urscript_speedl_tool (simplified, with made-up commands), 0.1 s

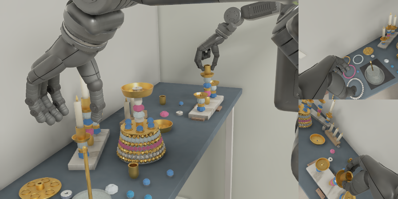R 221 340 1389, 1 100 0, -99 1 11, 21, tips 15 29 124, 24 65 125, 6 66 125, -10 40 59, -21 40 53. L -119 182 500, 8 98 18, 91 0 -41, 47, tips 15 -16 124, 21 -78 126, 4 -78 125, -12 -78 122, -27 -80 109. Base. Camera 518, -2 32 95, 100 5 0

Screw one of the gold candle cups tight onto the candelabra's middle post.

right: speedl(in_tool([0.000, 0.000, 0.000, 0.06, 0.06, 1.14]), a=5)
right: rq_move(237)
right: set_thumb([0.000, 0.000, 0.000])
right: set_index([0.000, 0.000, 0.000])
right: set_middle([0.000, 0.000, 0.000])
right: set_ring([0.000, 0.000, 0.000])
right: set_little([0.000, 0.000, 0.000])
left: speedl(in_tool([0.000, 0.000, 0.000, 0.00, 0.00, 0.00]), a=5)
left: rq_move(128)
left: set_thumb([0.000, 0.000, 0.000])
left: set_index([0.000, 0.000, 0.000])
left: set_middle([0.000, 0.000, 0.000])
left: set_ring([0.000, 0.000, 0.000])
left: set_little([0.000, 0.000, 0.000])
set_base([0.000, 0.000, 0.00])
